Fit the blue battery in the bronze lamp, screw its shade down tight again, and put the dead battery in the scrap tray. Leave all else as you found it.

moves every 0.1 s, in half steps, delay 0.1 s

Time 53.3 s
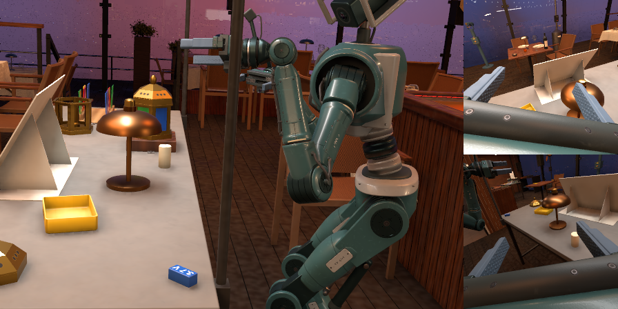C514 R515552711446509417416493554110e592606752 L474519579402507518519536591110e548587556

hold
L499500502
L499500506498502499500
L498500515494506499500
L494500525489510498500e490490496
L492500535487512499500e484486495
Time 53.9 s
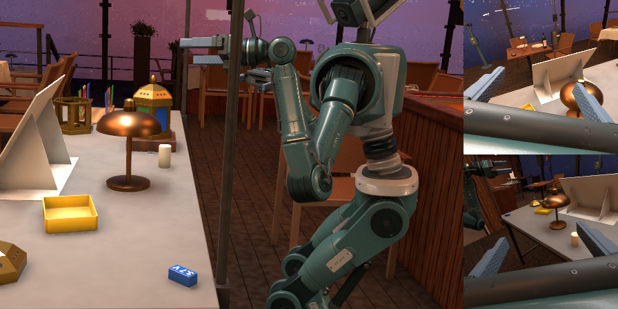C514 R515552711446509417416493554110e592606752 L474519581402508519521538590110e548586555

L491502544483516497500e483480489
L492506551477520495500e482474487
L492508559473522495500e480468487
L494512562471524494500e479464485
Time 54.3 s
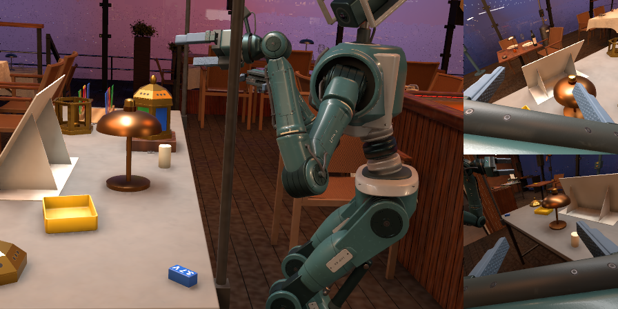C514 R515552711446509417416493554110e592605752 L471520592406515531534551579110e543580552

L498516564468528492500e478460482
L499524566463530491500e478456482
L503532563461530490500e485452479
L507538556460530489500e488448478
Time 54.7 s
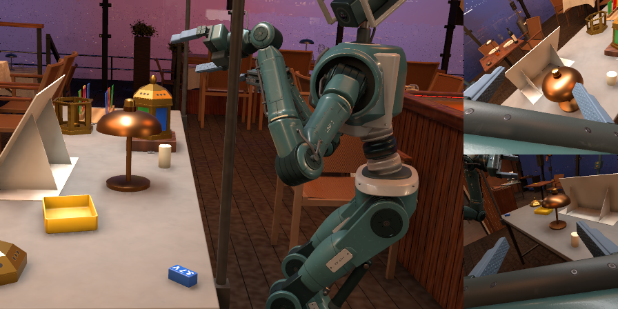C514 R515552711446509417416494554110e592605752 L471524606415530543552565555110e539570548

L510544549456530487500e488444478
L512552538456530484500
L514558523455530481500
L516564508456528480500e505438477
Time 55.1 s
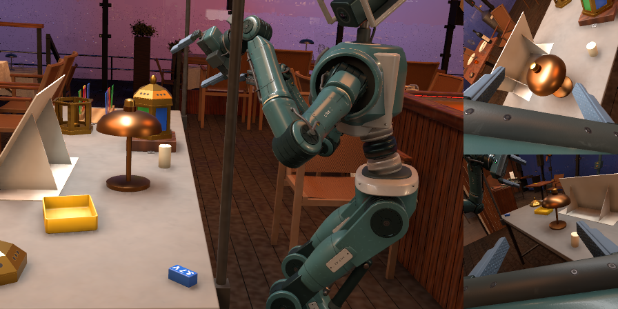C514 R515552711446509417416493554110e592605752 L472533615428551547566571524110e537560544

L520566494457526478500e512438477
L524566477458524476500e518438478
L527564460462520474500e528436477
L530564448467516470500e534440476
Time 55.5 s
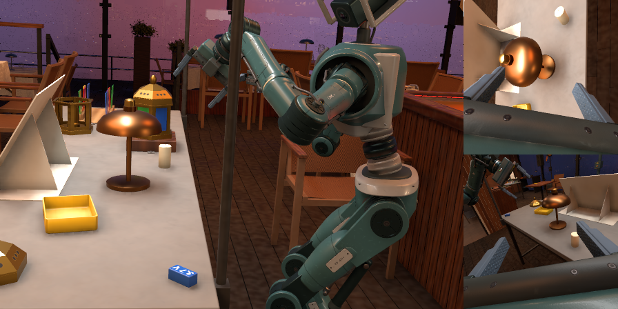C514 R515552711446509417416494554110e592606752 L477549613450578536579559484110e541543538

L536560438471514468500e540446480
L543554428476512466500e545446481
L547550421482508465500e554450482
L552544420488504467500e556462485
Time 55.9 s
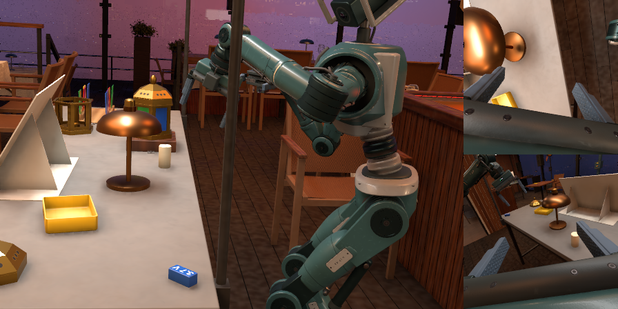C514 R515552711446509417416494554110e592605752 L484560600471593524587536467110e548534535

L557536423497502467500e561468489
L564534424501500468500e565474491
L566532428506498468500e566482492
L567526438512494472500e566486496
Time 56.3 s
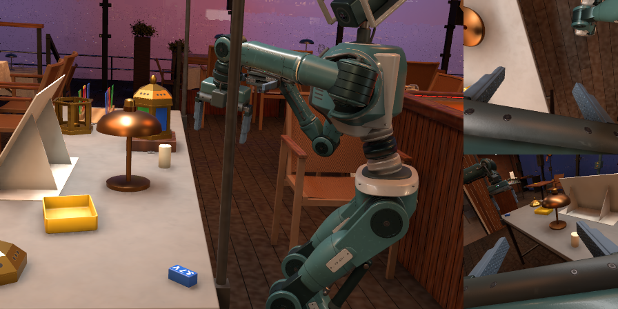C514 R515552711446509416416494554110e592606752 L497569583495598521593513465110e562526533

L567524445518492476500e567490499
L567522452521492478500e566498501
L564520462523492481500e560506502
L560518471526492485500e556508504
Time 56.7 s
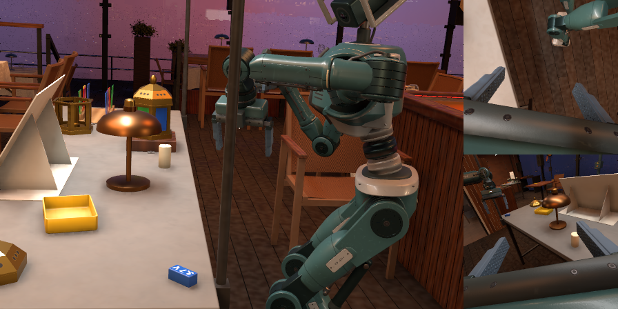C514 R515552711446509416416494554110e592605752 L513575570513592536596499471110e581524532

L557518477526490488500e555512506
L553516483527490491500e554512508
L545514488525490494500e544512509
L540512492524490496500e541514509
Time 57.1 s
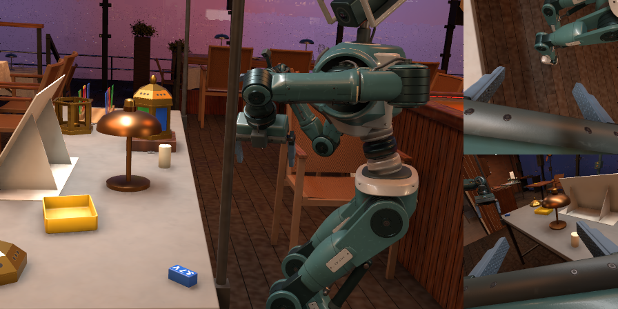C514 R515552711446509416416493554110e592605752 L526579566516582555597497477110e592527534

L535512496523492498500e537514509
L529510499520494498500e531514507
L523508500515494498500e526512507
L519506500513494498500
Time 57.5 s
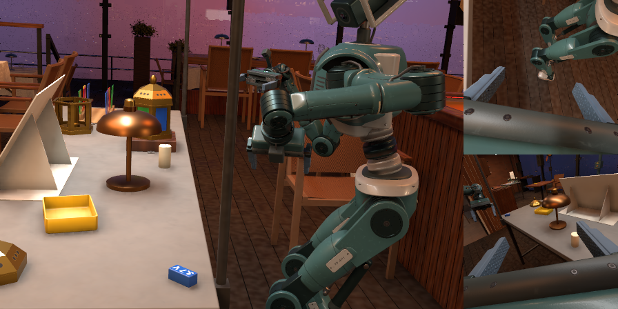C514 R515551711446509416416493554110e592605752 L533582565513571569598499482110e599530536

L513504501509496501500
L507502500506498501500
L503502499
hold
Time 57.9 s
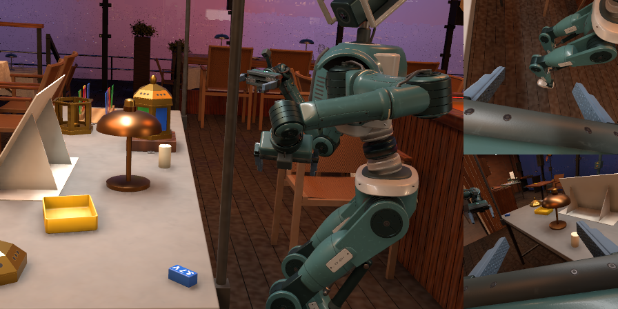C514 R515552711446509416416494554110e591606752 L535583565511567573599500485110e601531537

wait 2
B500501501
B501503502
B501507504
B502511506
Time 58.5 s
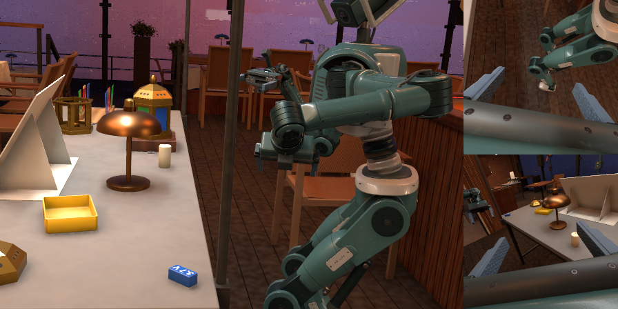C514 R515552710446509416416493554110e590606751 L535583564511567573599500485110e601531535

B503514509
B503517511
B503521512
B504524514
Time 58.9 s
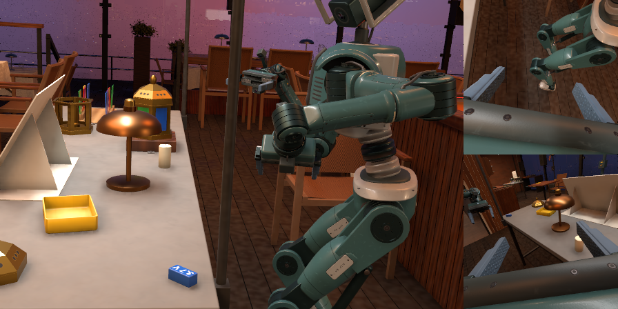C514 R511552703448509415415494552110e586606746 L535583558509567574599500488110e602531531

B505526516
B505528518
B505531519
B506533520
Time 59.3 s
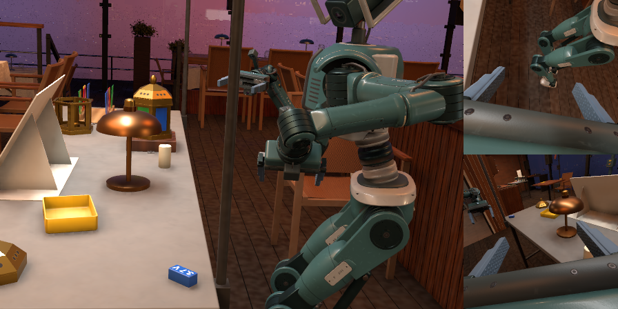C514 R504552686453509412412494547110e575606731 L536583542505567574600500493110e604531518

B506535521
B506537522
B507538523
B507538523
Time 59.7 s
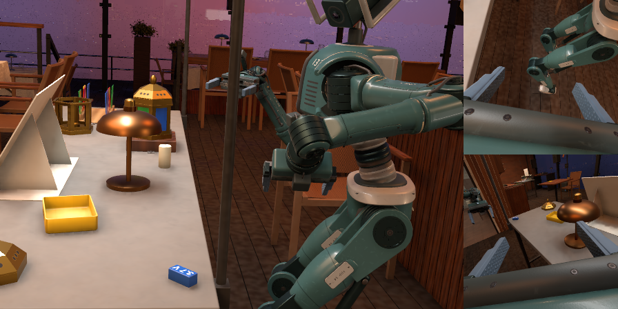C514 R496552665459509409409493541110e563606715 L537583524500567574600500500110e607531504

B507538524
B506539524
B506539524
B506539523
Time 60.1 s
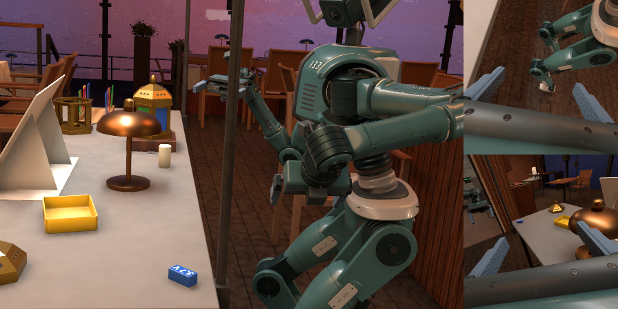C514 R488552642465509407406494534110e552606696 L540583504495567574600500507110e611531489

B507538523
B507537523
B506535522
B505533520
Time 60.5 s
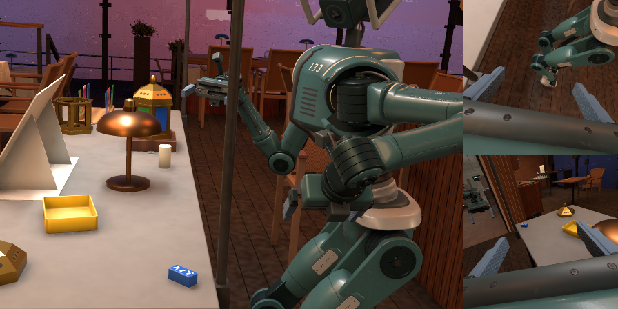C514 R483552619472509404404494528110e543606678 L544583485489567574599500514110e616531475

B505531519
B505530518
B505527517
B505524515
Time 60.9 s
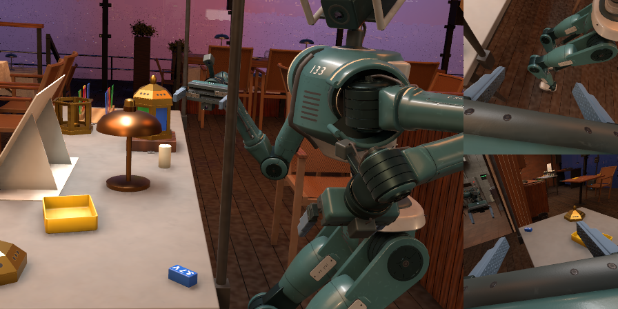C514 R480552600477509403403494522110e537606663 L548583470485567573598500520110e621531464

B504521513
B503518511
B503515509
B502512507
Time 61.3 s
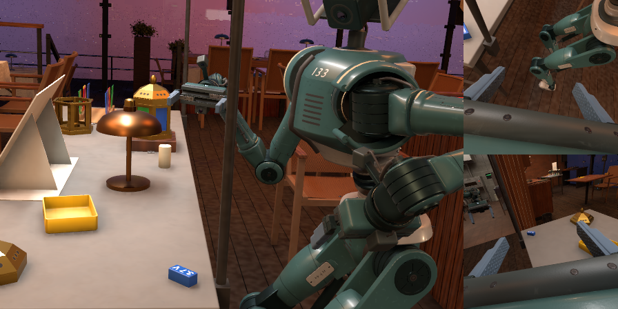C514 R479552587481509402402493518110e533606653 L552583460483567572597500523110e624531457

B501508505
B501505503
hold
hold
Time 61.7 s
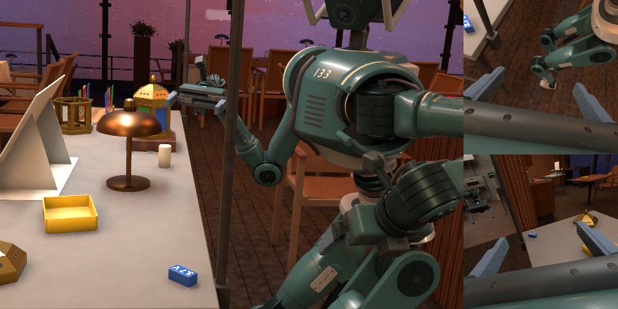C514 R478552583482509402402493517110e532606650 L553583456482567572597500525110e625531455

hold
hold
hold
L480500502500506500462
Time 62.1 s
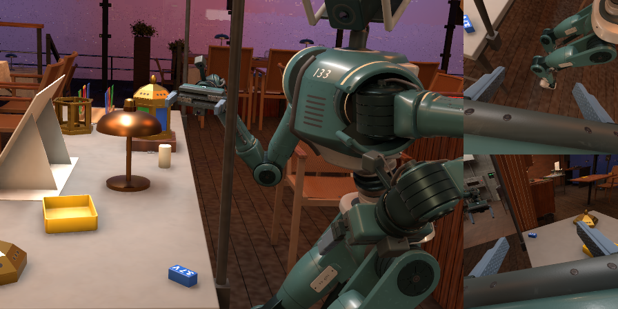C514 R478552583482509402402494517110e532606650 L553583456482567572597500524110e625531455

L457498504500512500500
L431498504500520500500
L414496506500526500500
L403496508500530500500
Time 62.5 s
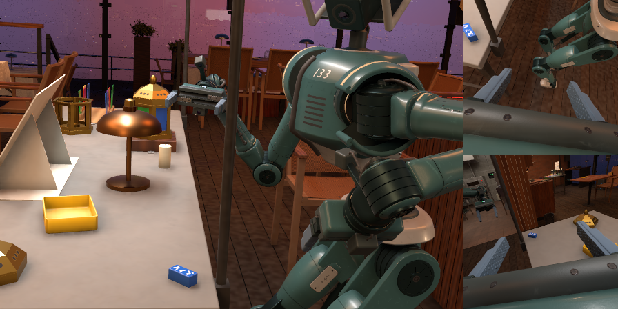C514 R478552583482509402402493517110e532606650 L539582457492567574599500510082e611532445

L400496509500530500500
L402498510500530500500
L403502513500530500500
L405508521500532500500
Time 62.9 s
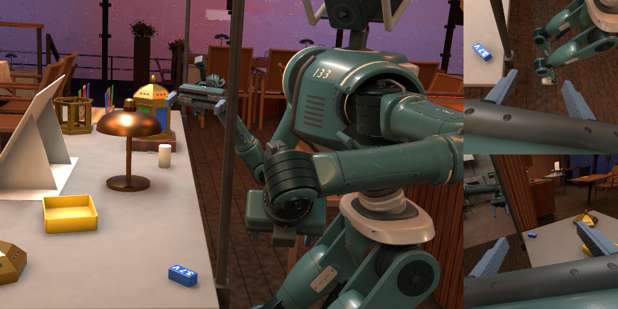C514 R478552583482509402402493517110e532606650 L518582459510567574599500487072e584536434

L407514532499532502500
L416524544499532502500
L424532554500532500500
L434540560500530500500e393516521
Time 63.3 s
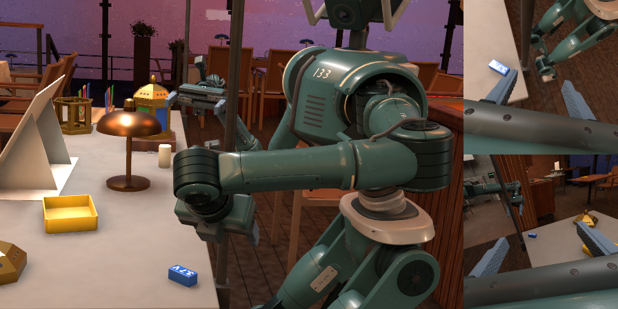C514 R478552583482509402402493517110e532606650 L499586468528567569593500463072e557540435

L443544566500528500500e400512528
L446544568499528502500
L450542565501528503500
L462534549502520501500
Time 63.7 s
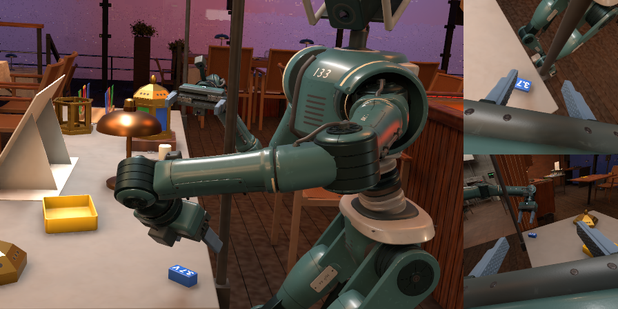C514 R478552583482509402402494517110e532605650 L486596482542567561582500443072e536544442

L475522532500512500500
L489512517
L497504505499502502500
hold
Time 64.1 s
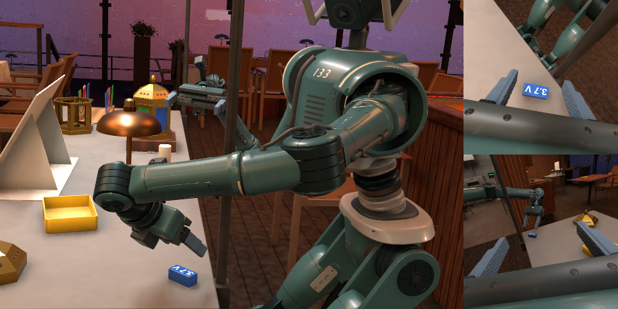C514 R478552583482509402402494517110e532605650 L483599486546567559579500439072e530546445

hold
L500514500
L500532500
L502544501
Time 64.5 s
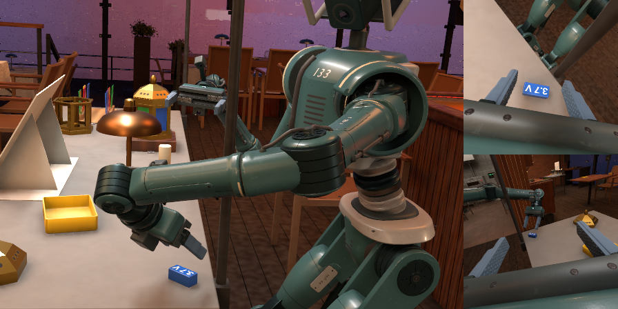C514 R478552583482509402402493517110e532605650 L483602486546567559579500439072e530547446

L502548501500498500500
L500540500
L499526502
L499514502
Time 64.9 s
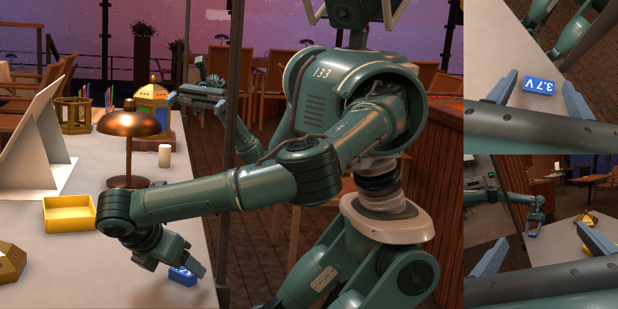C514 R478552583482509402402494517110e532605650 L483610486545567559579500439072e529551447

hold
hold
hold
L500498500500500500460
L500498500500500500460
